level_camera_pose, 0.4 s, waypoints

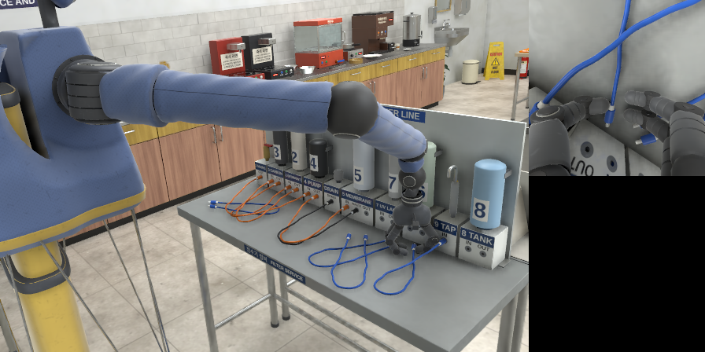R 398 784 1269, 4 100 6, -98 3 21, 21, tips 0 -23 159, 15 21 160, -15 22 160. Camera 788, -3 36 93, 100 8 0
R600696567504600506402503521021t500500500i500500500m500500500

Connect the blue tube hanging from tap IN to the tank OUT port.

R600697569504600505405503532021
